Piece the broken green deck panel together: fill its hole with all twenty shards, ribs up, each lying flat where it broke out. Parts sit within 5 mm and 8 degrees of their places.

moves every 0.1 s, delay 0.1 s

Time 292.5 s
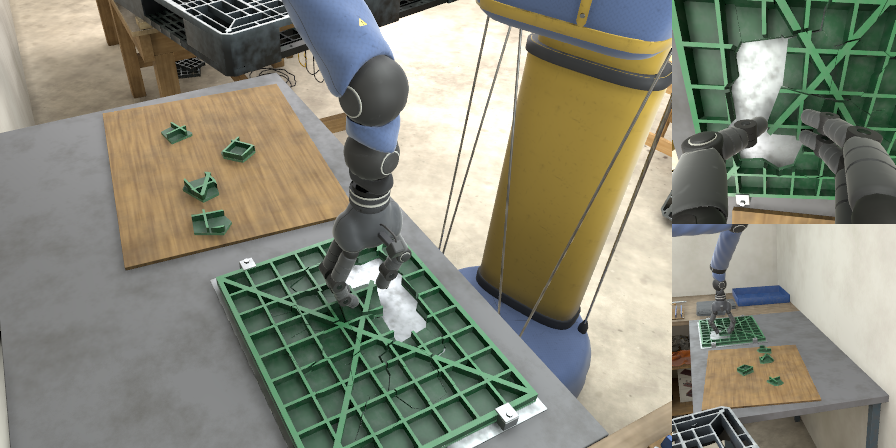C541 R510681420500600500410500457042t500467676i515531678m485532678e462526488

R501503500
R501501500
R501500499
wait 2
R501499499t500507498i500495499m500495499
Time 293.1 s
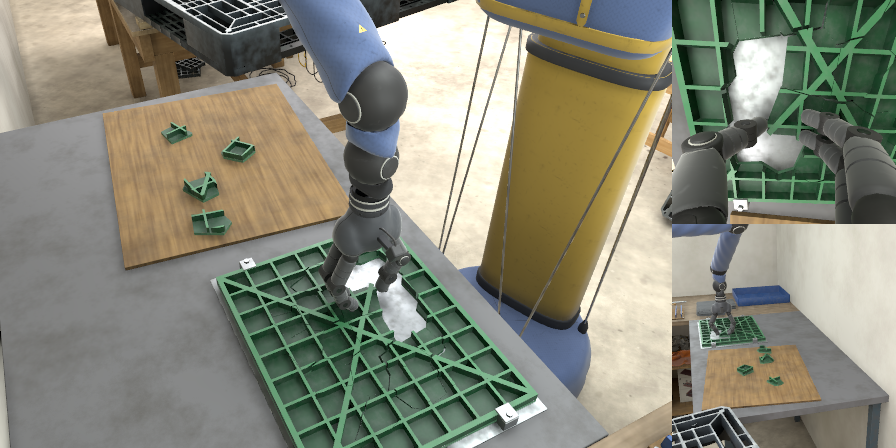C541 R510683420500600500410500457042t500467676i515531678m485531678e462528488

R502499498t500502500i500498500m500498500
Rt500499500i500501500m500501500
R502497500t500498500i500502500m500502500
R502494500t500497500i500504500m500504500
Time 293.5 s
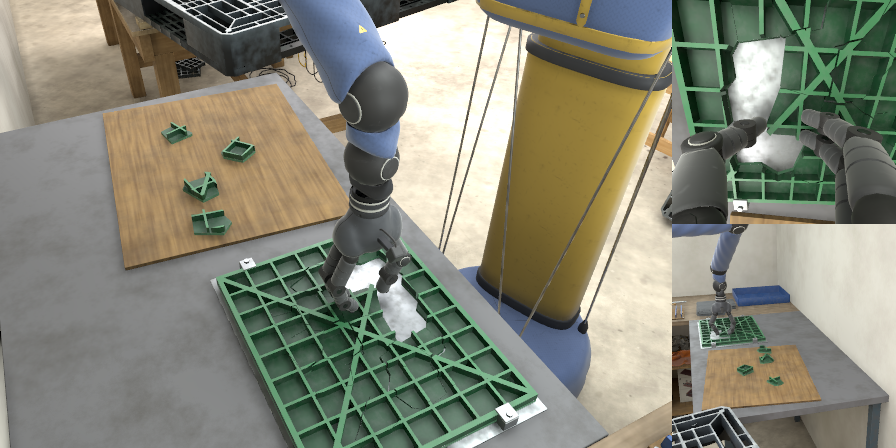C541 R510683419500600500410500457045t500465677i515532678m485532678e462528487

R501491500t500497500i500504500m500504500
R501489500i500504500
R501487500t500498500m500502500
R501488500
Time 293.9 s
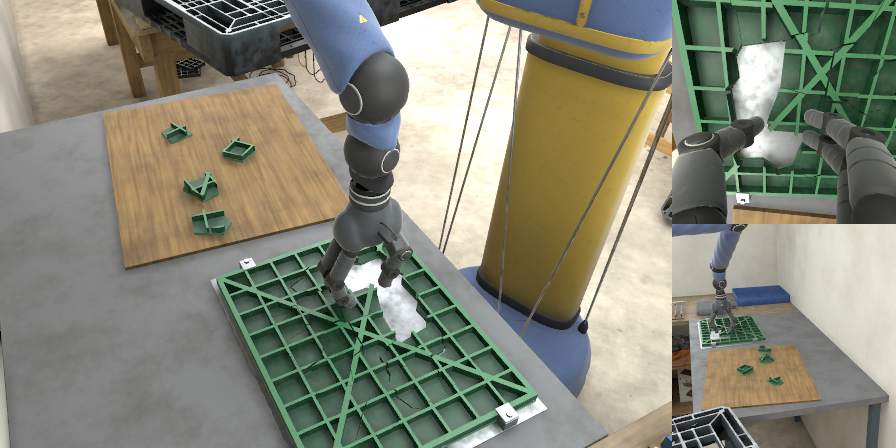C541 R510679419500600500410500457052t500462677i515536678m485536678e462525488

R502490500m500501500
R502493500
R501496500
hold
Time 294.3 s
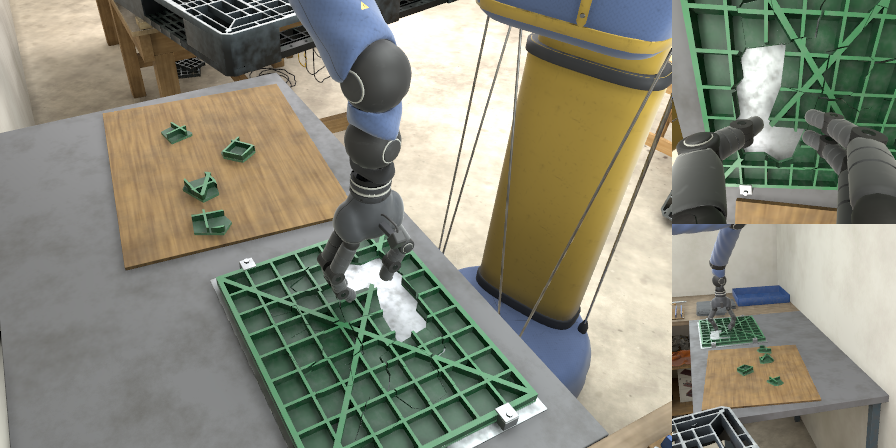C541 R510676419500600500410500457053t500461677i515537678m485537678e461523489

hold
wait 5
R500492503500502500500t500502500i500499500m500499500
R497486506500504500500t500505499i500496499m500497499
R490484514500507500500t500501500i500499500m500499500
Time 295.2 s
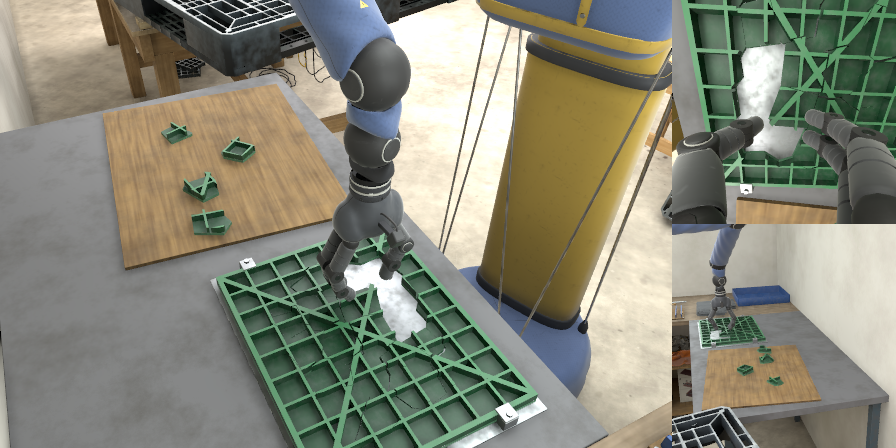C541 R510675420500600500409500458053t500462677i515537678m485537678e461522490

R483486523500510500500t500504500i500497500m500497500
R475490531500514500500t500499501i500501501m500500501
R471495536500518500500e476498541
R468498540500521500500t500498500i500501500e477500543
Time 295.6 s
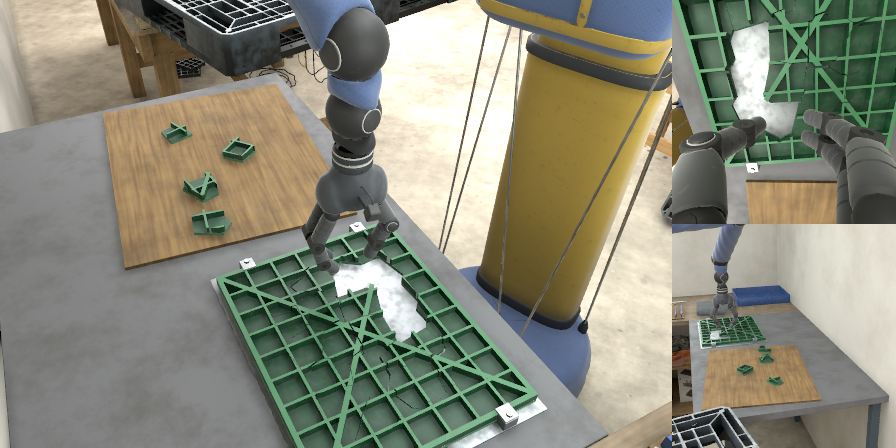C541 R502669429500600499404500473047t500465676i515535678m485535678e454518501

R468498540501523500500
R468498540501525500500
R467499541500526500500
R468499541500527500500
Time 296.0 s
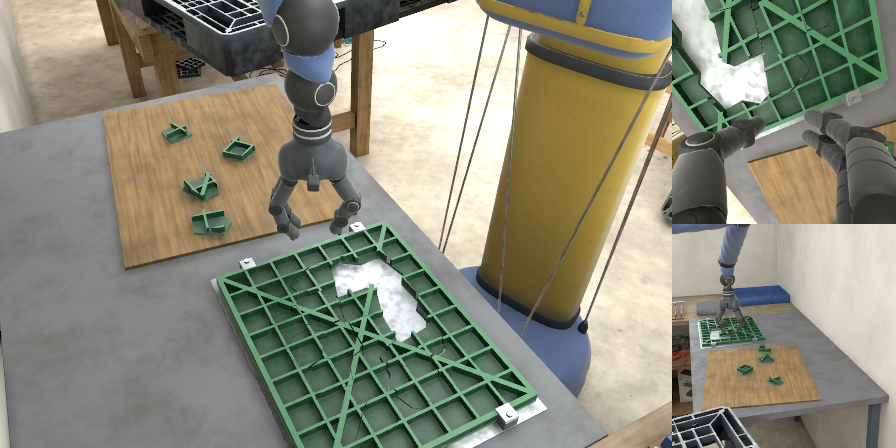C541 R487669447500600499400500509050t500463677i515535678m485536678e443518522

R467499541501529500500e486504549
R468499540501529500500e488503550
R467499540501530501500e489505553
R467498541500531501500e492506553
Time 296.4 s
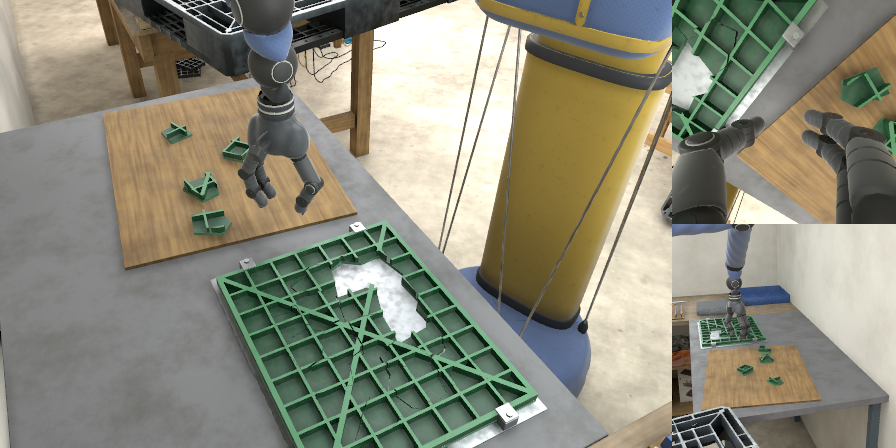C541 R473669465500600499413500550050t500463677i515535678m485536678e436520546

R468498541500532500500e494505554
R468499540500532500500e497506551
R467499540501531500500e498514557
R467499540501531500500e500530565
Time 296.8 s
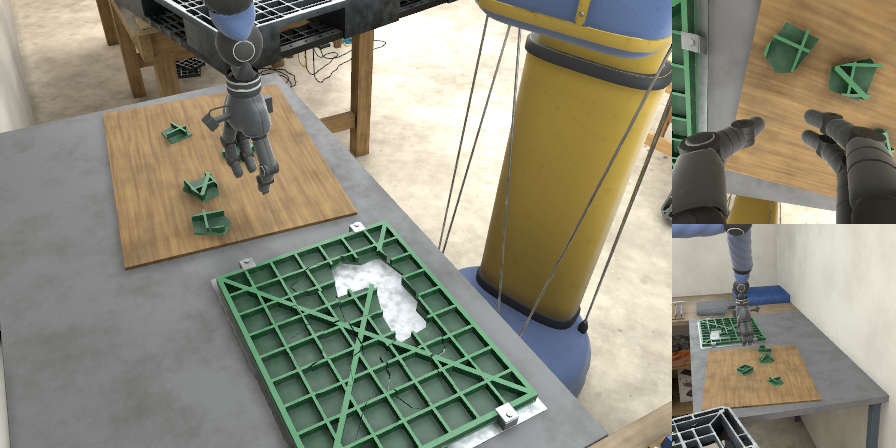C541 R457669484500600499447500585050t500463677i515535678m485536678e434522570

R467498540500531500500e505528561
R466500543500531501500
R468499541501529501500
R467496540501529500500
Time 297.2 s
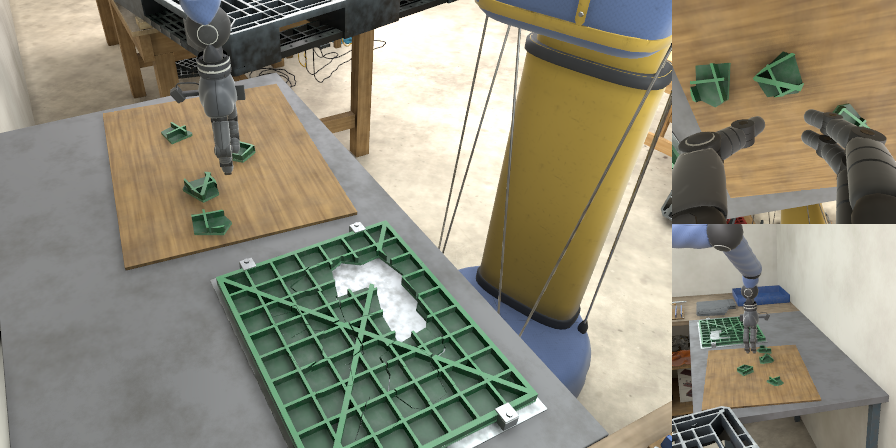C541 R442669503500600500493500600050t500463677i515535678m485536678e435532597

R468499540500528500500
R467499540500526501500e510502539
R467498541500525501500e510501534
R468498539500522500500e510502531
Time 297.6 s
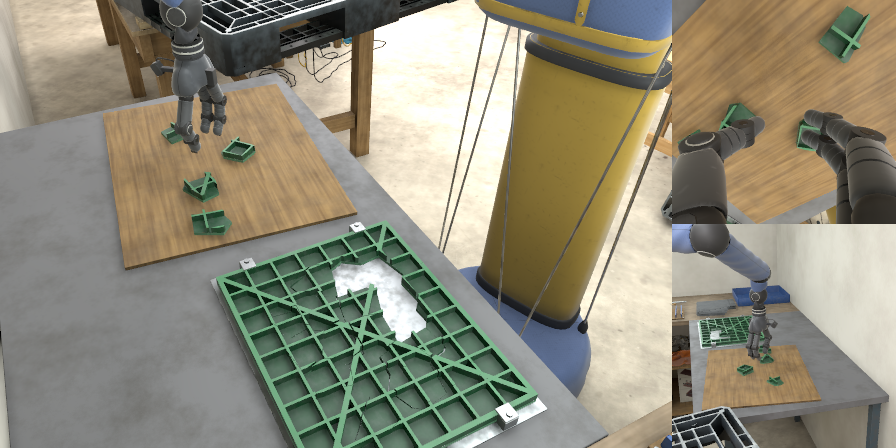C541 R427669521500600500536500593050t500463677i515535678m485536678e440533616

R470499538501520500500e509503525
R473500534501517501500e509503521
R477500528500513501500
R482502524500509501500
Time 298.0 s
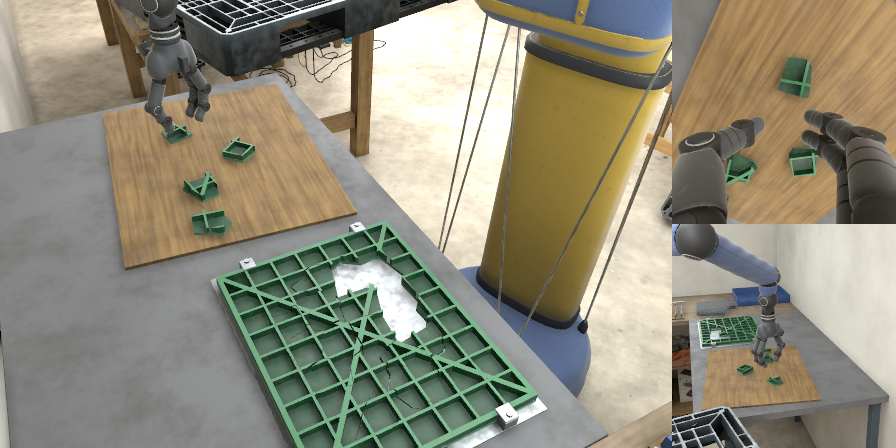C541 R413669538500600500563500578050t500463677i515535678m485536678e445534628

R486504519500507501500
R491507512501505500500
R496508505501503500500
R500507501
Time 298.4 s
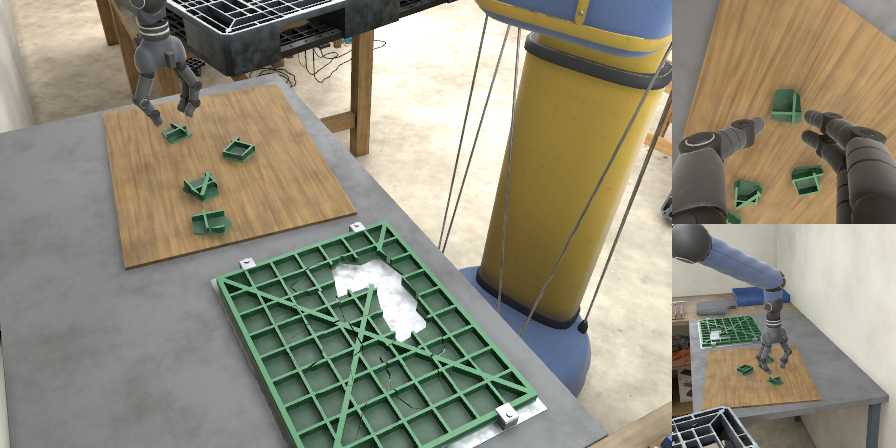C541 R406672546501600500572500570050t500463677i515535678m485536678e447535633

R501504501
R502501501
hold
R501499500
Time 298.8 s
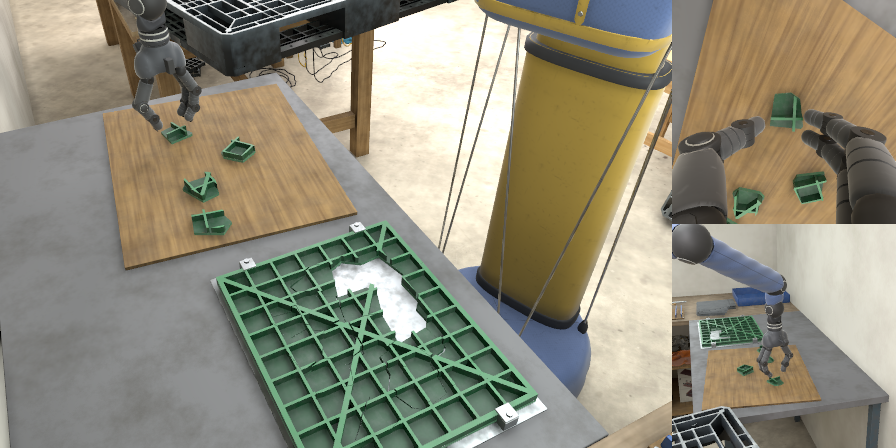C541 R406675547500600501572499569050t500463677i515535678m485536678e446536632

hold
hold
hold
hold
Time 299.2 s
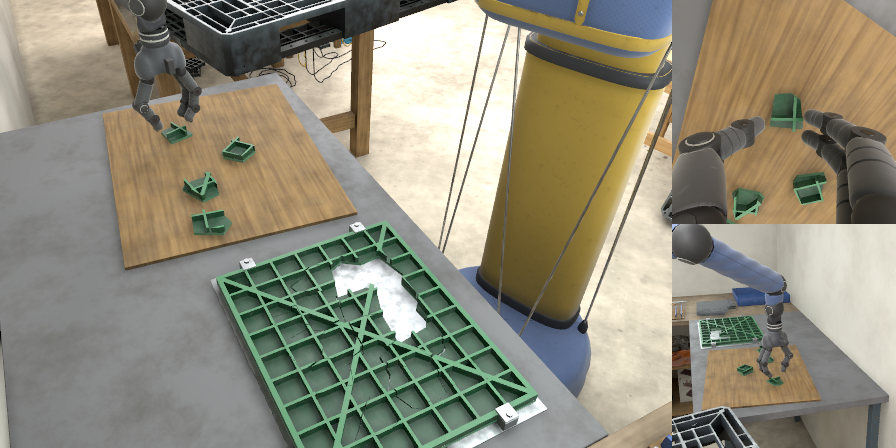C541 R405675547500600500572499569050t500463677i515535678m485536678e446536632

hold
R502497500
hold
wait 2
R502502500
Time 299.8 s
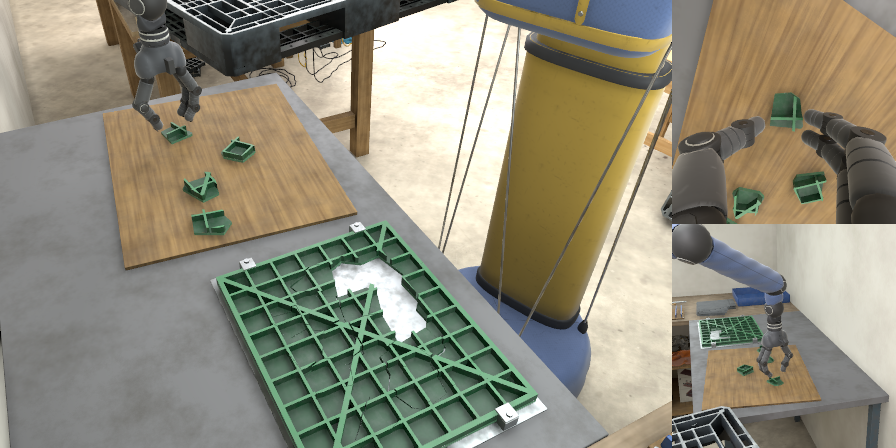C541 R406675547500600500572500569050t500463677i515535678m485536678e446536632

R502507500499501500500
R502510500
R502510501
R502508501
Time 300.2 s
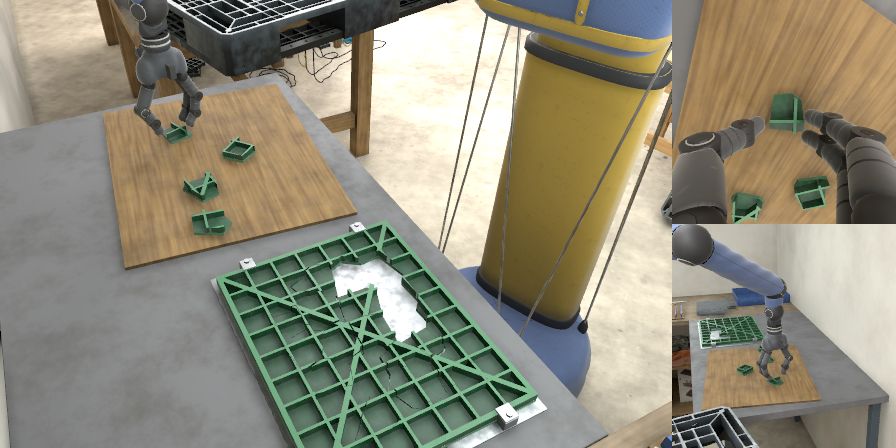C541 R406679547500600500573500568050t500463677i515535678m485536678e446537631

R501506500
R501504500
R502501500
R502499500
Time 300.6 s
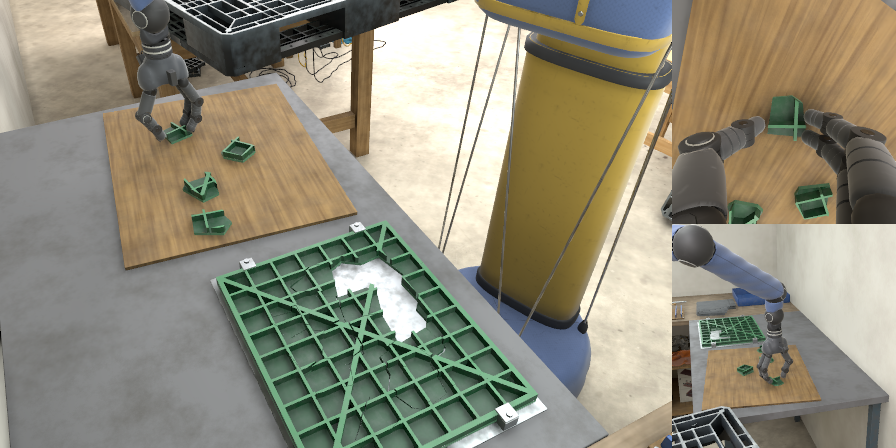C541 R406682547500600500573500568050t500463677i515535678m485536678e446538630

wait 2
Rt500505500i500495500m500494500
R501499500
Rt500505500i500495500
Rt500499500i500495500m500499499
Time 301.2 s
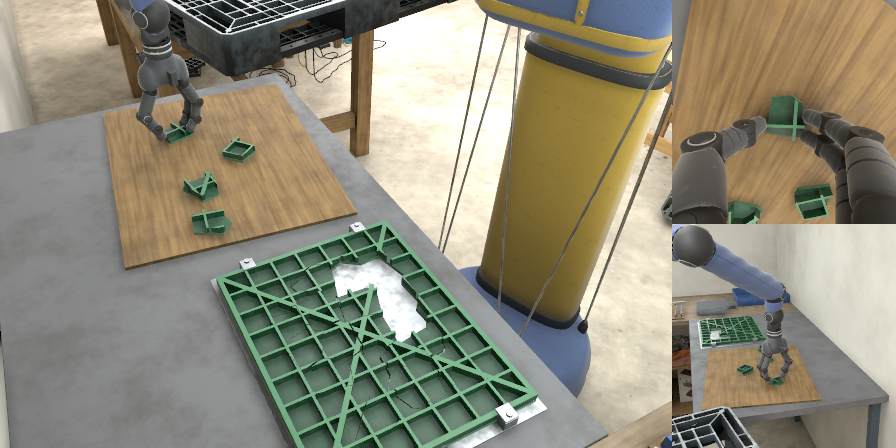C541 R406682547500600500573500568044t500466677i515532678m485533679e446538630

Rt500499500i500495500m500499499
Ri500495500
Ri500495500
Rt500503499i500499499m500498499
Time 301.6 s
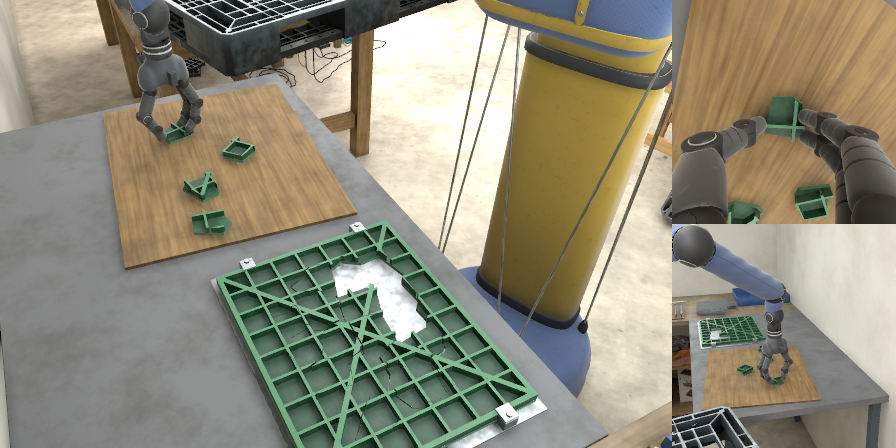C541 R406682547500600500573500568043t500465677i515528678m485532678e446538630

Rt500507498i500496498m500495499
Rt500511497i500494497m500493498
R502497500i500493498m500492499
R502495500
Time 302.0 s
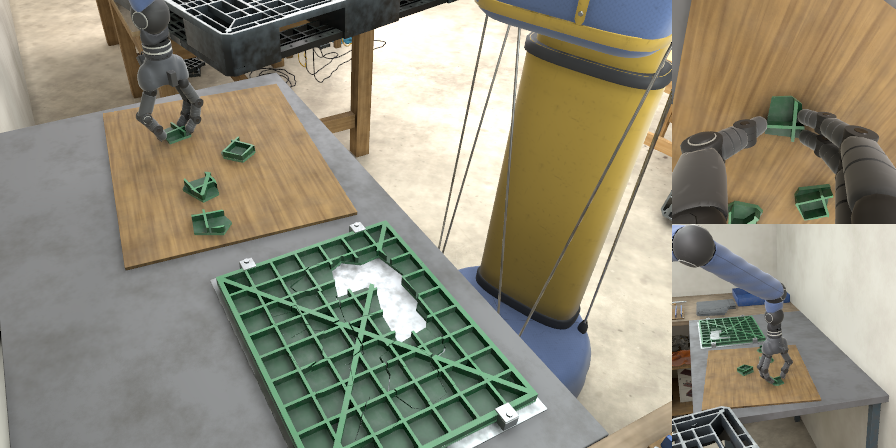C541 R406682547500600500573500568041t500466676i515528678m485532678e446538630

R501493500i500492498m500492498
R501490500m500491498e500496500
R502488500e499495499
R502485500
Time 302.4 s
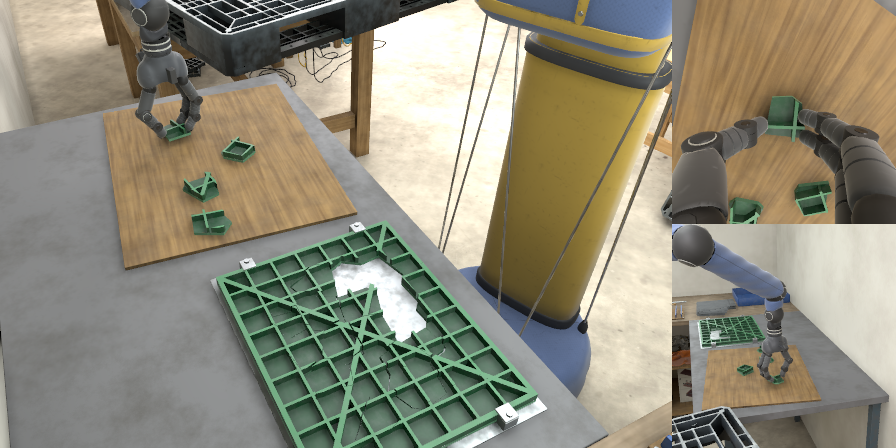C541 R406680547500600500573500568040t500467676i515528678m485532678e446537631

R501486501
R501487500
R502491500
R501495500
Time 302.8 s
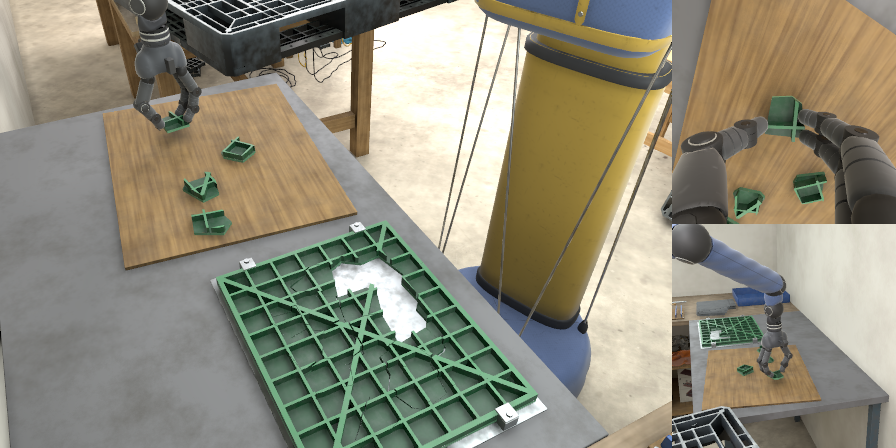C541 R406674547500600499573500568040t500467676i515528678m485532678e447535633

hold
hold
hold
R504492497500501500500
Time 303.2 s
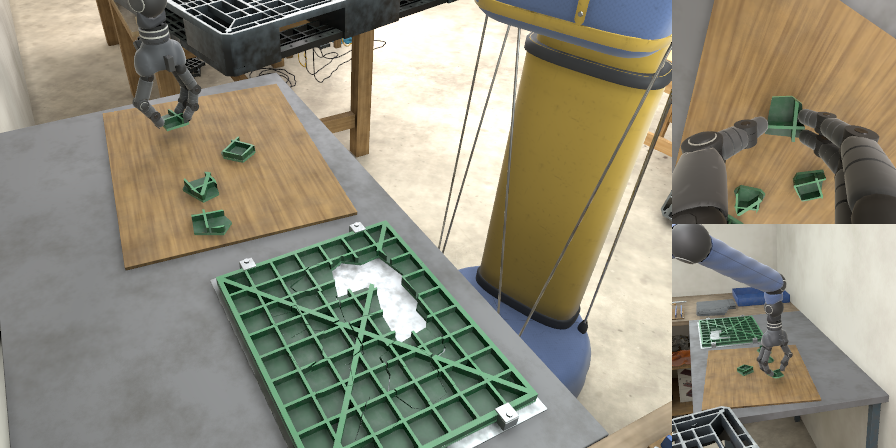C541 R406674547500600500573500568040t500467676i515528678m485532678e447535633

R508486493500502500500
R514486485501504500500
R520489477501506500500
R528493469500508500500
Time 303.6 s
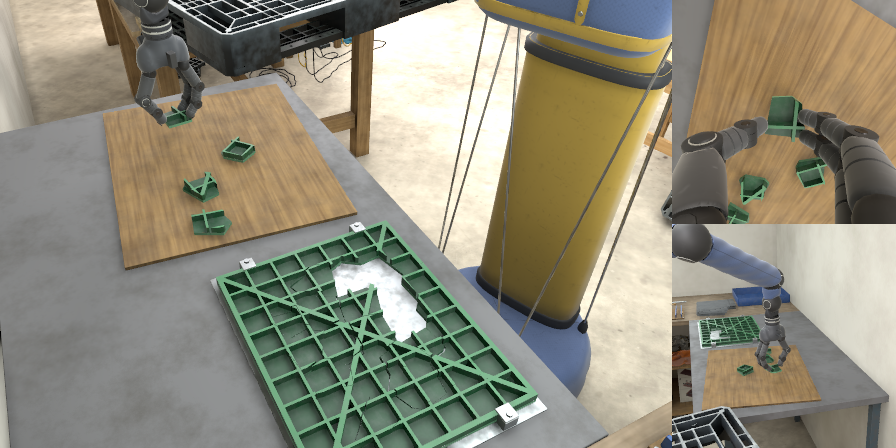C541 R410669542500600500576500565040t500467676i515528678m485532678e447534632

R532496465500510500500e490499478
R534498462500511500500e488499471
R535498461500512499500e489501470
R537498460500514499500e490503470
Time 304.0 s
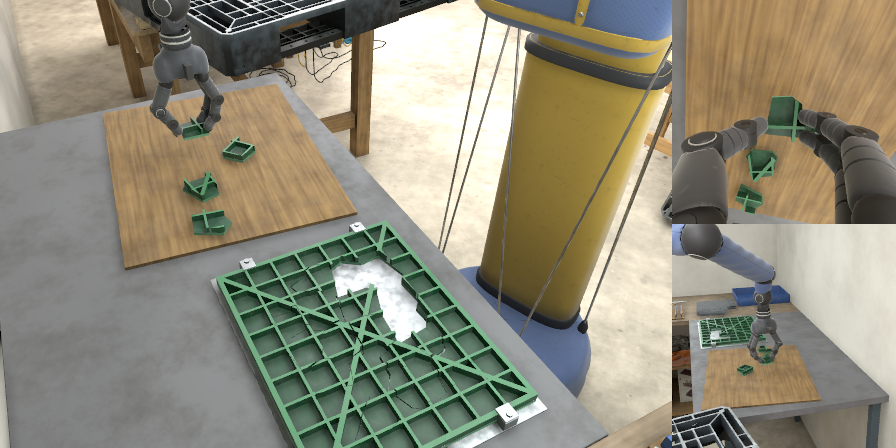C541 R423668526500600500585500552040t500467676i515528678m485532678e442534622

R536498460499515499500e490505468
R535499461499515499500e490503465
R535498461499515499500
R536498460500516499500
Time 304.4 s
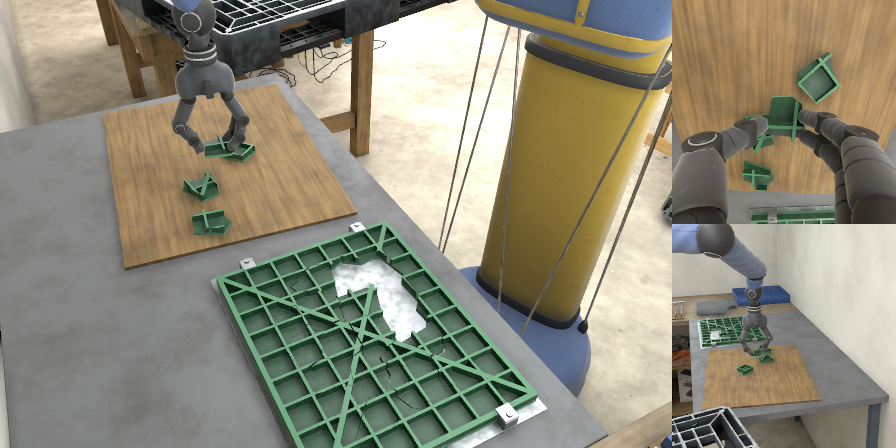C541 R438668508501600500595499531040t500467676i515528678m485532678e438535607

R536498460500517499500
R536499461499518499500e495505460
R536498460499518500500e495505459
R536499461500518500500e497508456
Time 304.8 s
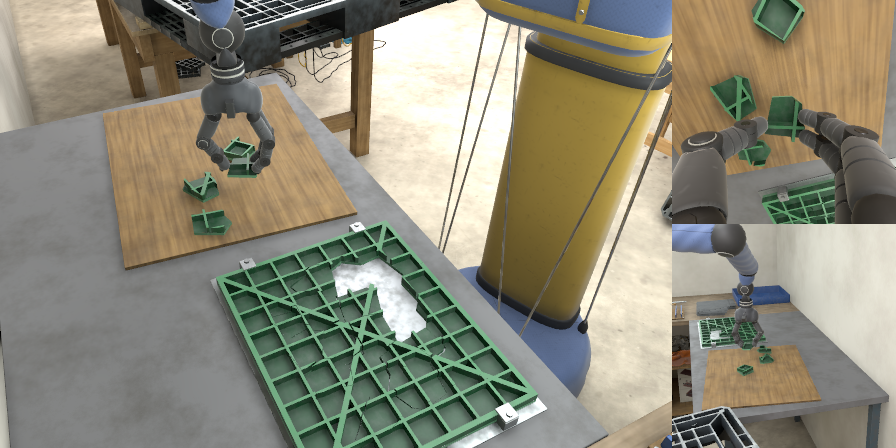C541 R454668490501600499600499504040t500467676i515528678m485532678e434537589

R535499462500518499500t500508499m500490497e498509458
R535496460499519499500e500506458
R536499462499519499500e502509458
R535497460499518500500
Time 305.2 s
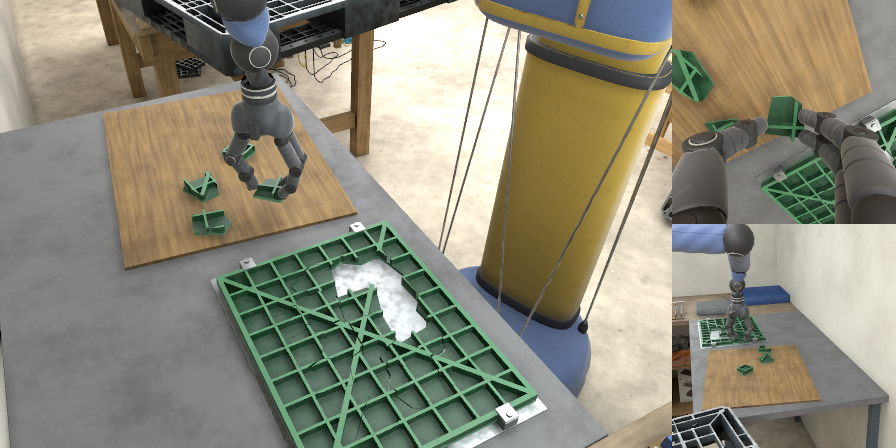C541 R469668473501600498597498476040t500467676i515527678m485532678e433540569

R536500461499518500500
R535499461499518500500
R535498461499517499500e509508456
R536499461499517499500e512508453
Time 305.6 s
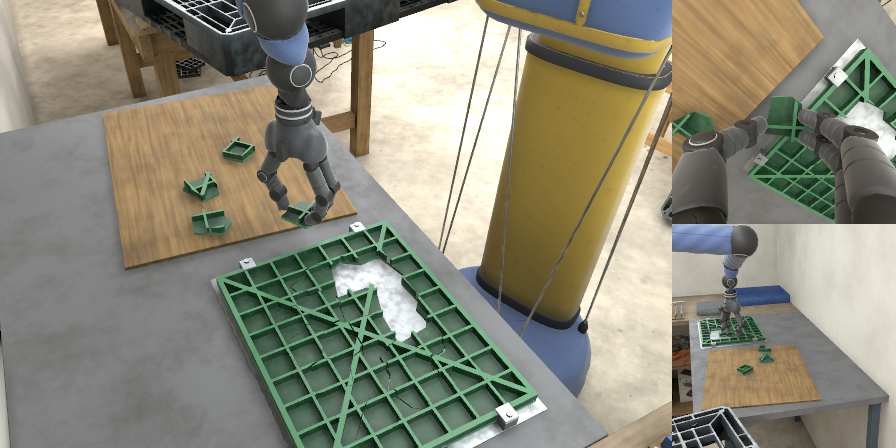C541 R484668455501600497587498450040t500467677i515527678m485532678e436544548

R535498461499517500500e513509455
R535498461499516500500e515509455
R536498461500515500500e518506452
R536499461500514500500e521493448
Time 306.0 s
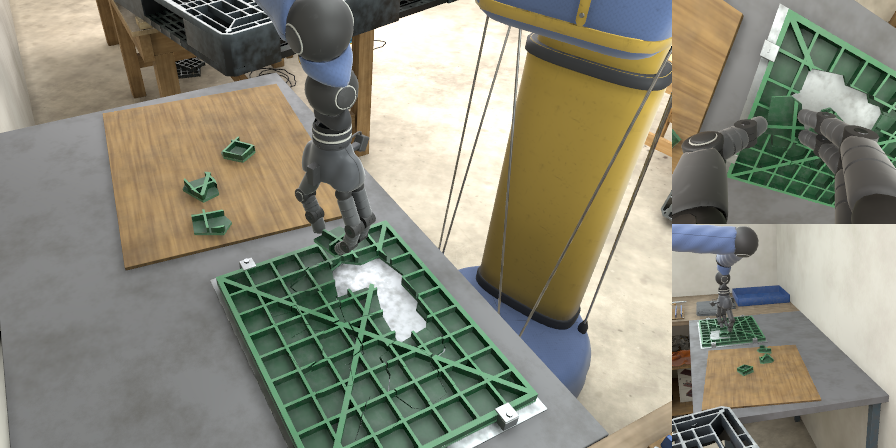C541 R499668437500600497571497430040t500467677i515527678m485532678e442547526

R535499461499514500500e522491451
R534498462499513500500
R532500465499511500500
R529501468499509500500
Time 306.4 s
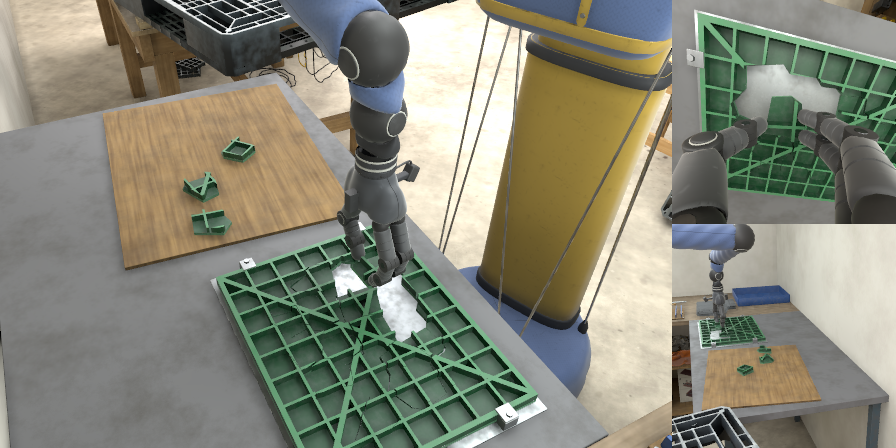C541 R514668419500600497555497416040t500467677i515527678m485532678e452545504

R525504473499507500500e520507471
R521508478499505500500e517508477
R515511484499504500500
R509512492
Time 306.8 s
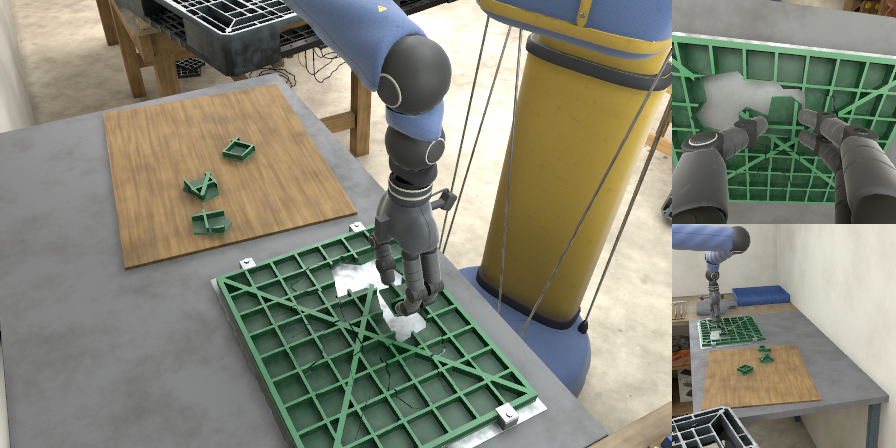C541 R524671408499600496546497411040t500467677i515527678m485532678e461549490

R504510497499501500500
R502507500
R501504500
R501502500
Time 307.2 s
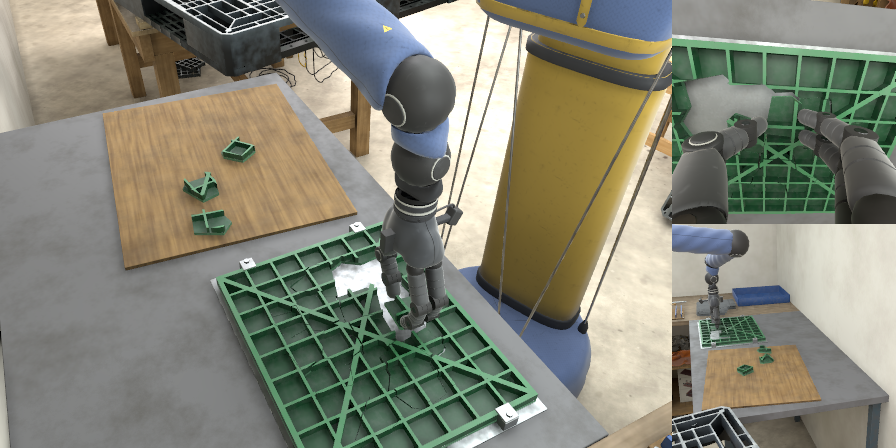C541 R525676406499600495544496410040t500467677i515527678m485532678e463553488

R502501500
hold
Ri500493499
hold
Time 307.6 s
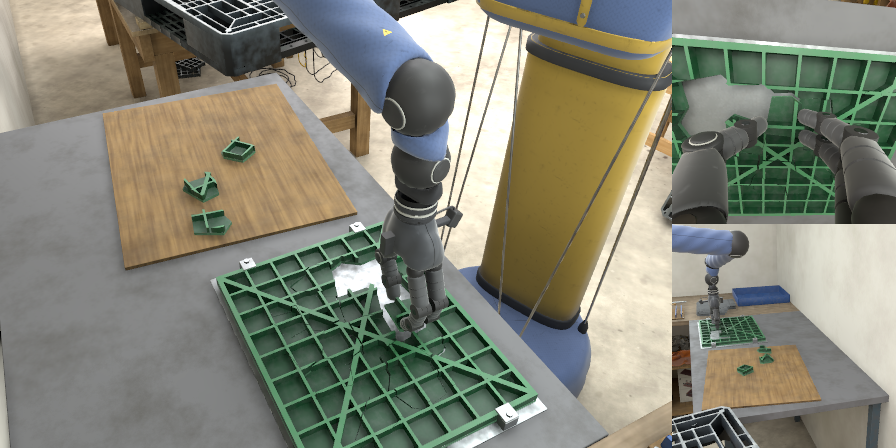C541 R525677406499600495544496410040t500467677i515527678m485532678e463553488

hold
hold
R501499500501501501500
R501500501
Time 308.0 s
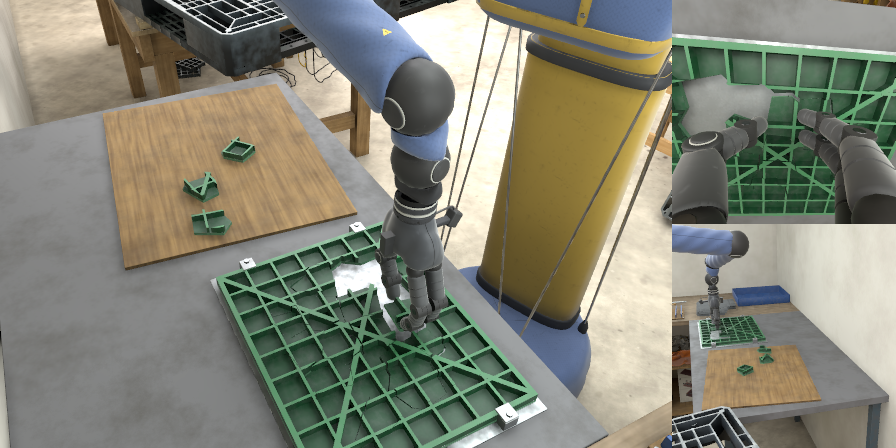C541 R525677406499600496544496410040t500467677i515527679m485532678e463553488

R501500501500500500500
hold
hold
R502500499501500500500
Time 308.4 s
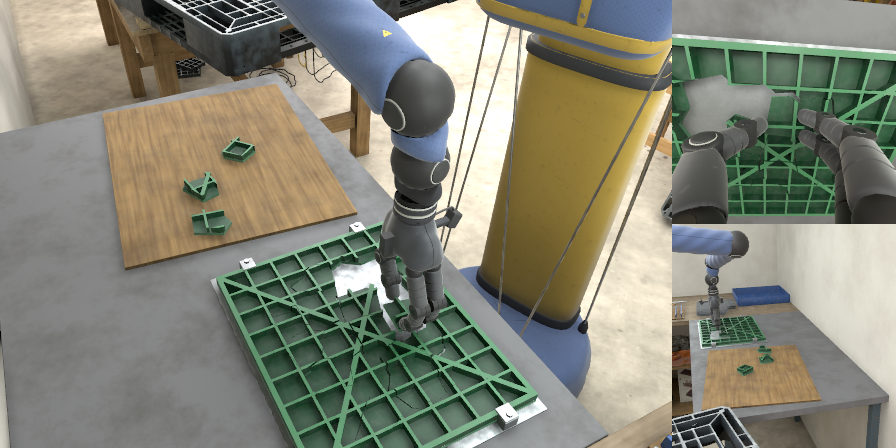C541 R525677406499600496544497410040t500467677i515527679m485532678e463554488

R503501498501501501500
R503502499501501501500
R502502500
R501504501
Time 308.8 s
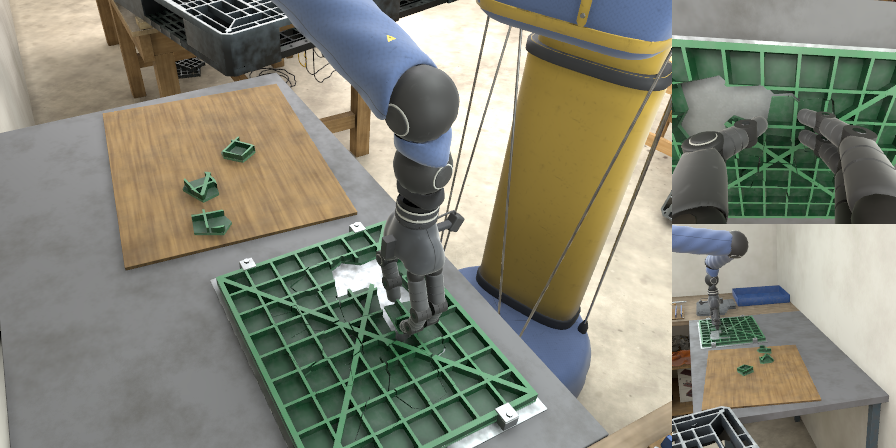C541 R525678406498600497543498410040t500467677i515527679m485532678e464554487

R501505501
R501506500
R501506499
R501505499
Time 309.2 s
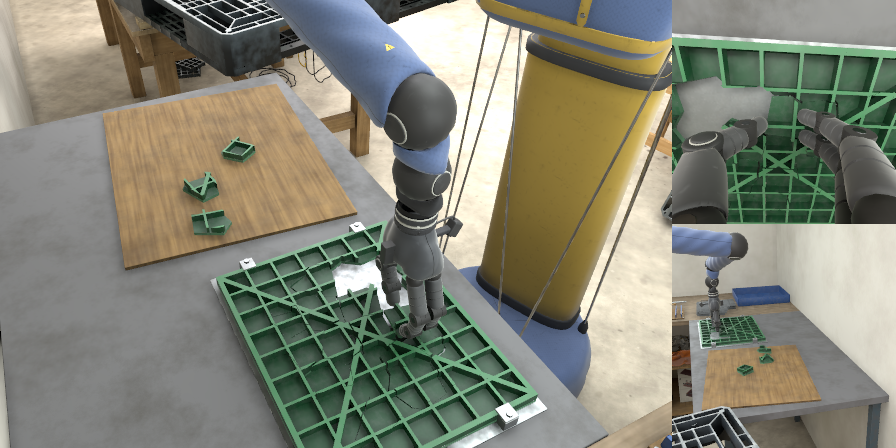C541 R525681406498600497543498410040t500467677i515527679m485532678e465556487

R501504500
R502503500
R502502499
hold
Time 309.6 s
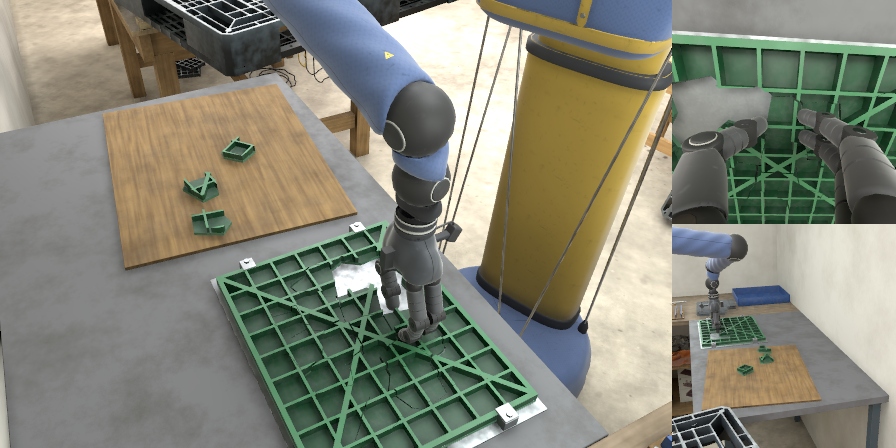C541 R525683406498600497543498410040t500466677i515527678m485532678e465558486

R501500498
hold
hold
hold
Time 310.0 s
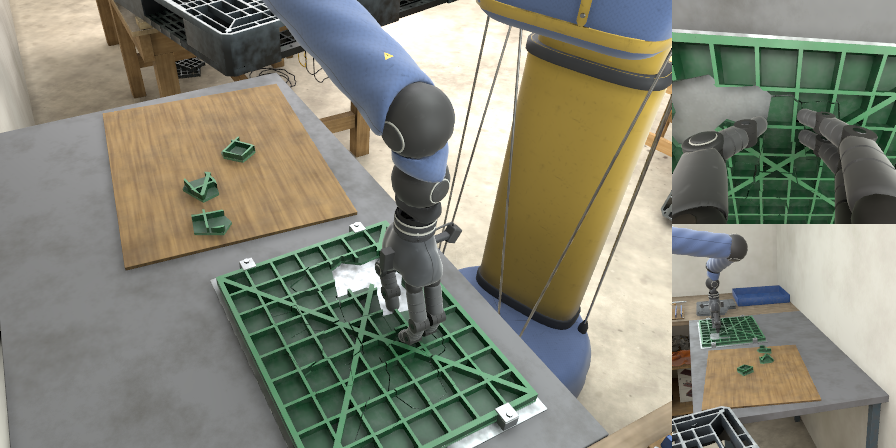C541 R525683405499600497543498410040t500466677i515527678m485531678e465558486

Rt500507499i500496499m500493498
R502500501t500502499i500499499m500498499
Rt500499500i500501500m500501500
R502498500t500498500i500502500m500502500
R502495500t500498500i500502500m500503500
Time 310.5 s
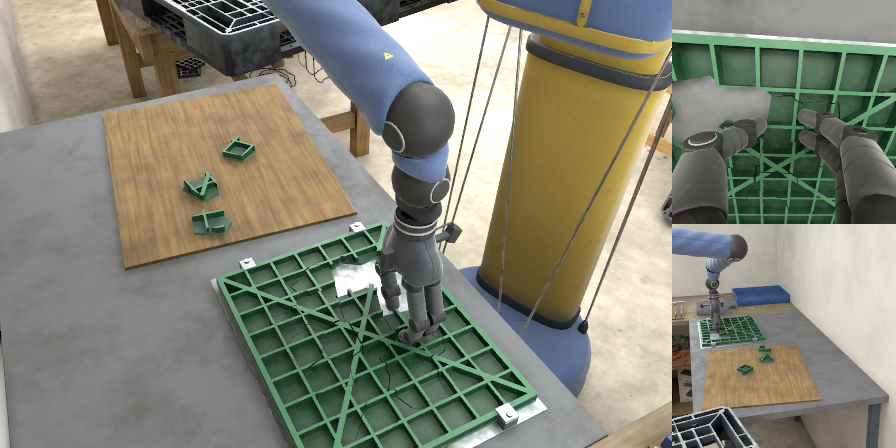C541 R525683405498600497543498410042t500465677i515527678m485532678e465558486

R502492500t500499500i500505500m500501500
R502488500i500506500
R501486500t500501500i500504500
R501488501e499491499
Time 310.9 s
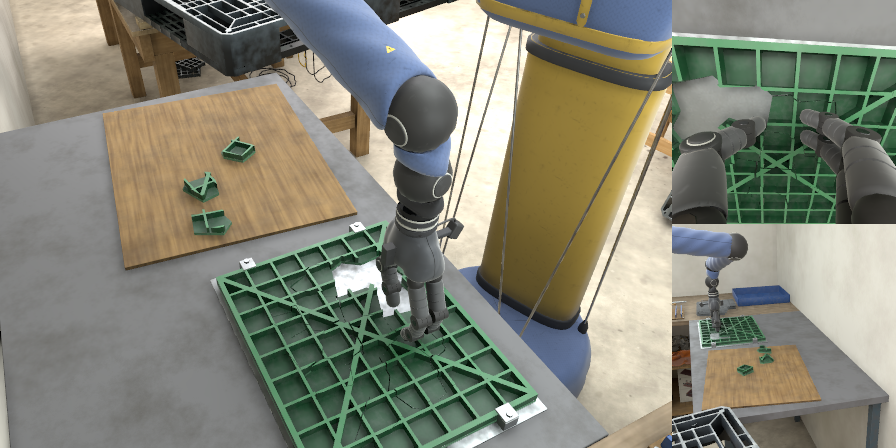C541 R525680405498600497543498410046t500464677i515531678m485534678e465556486

R501491500
R501493500
hold
R502498500
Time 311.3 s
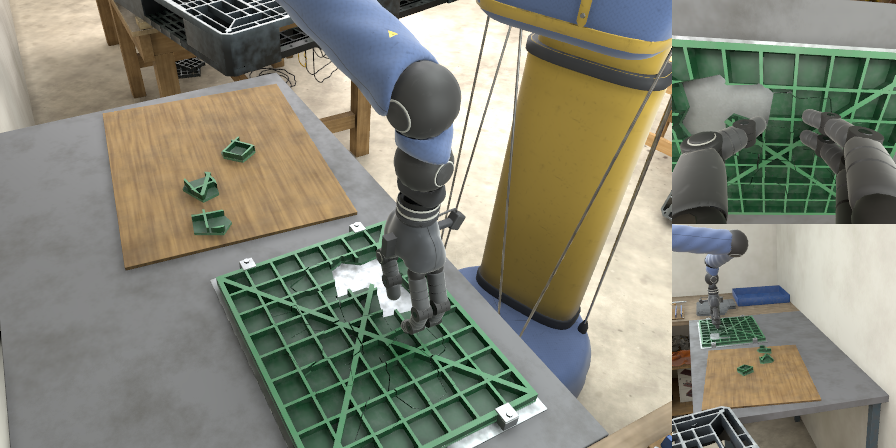C541 R525676405498600497543498410046t500465677i515533678m485533678e464553486

hold
hold
hold
R499492503500499500500t500494500i500507500m500506500
R496485507
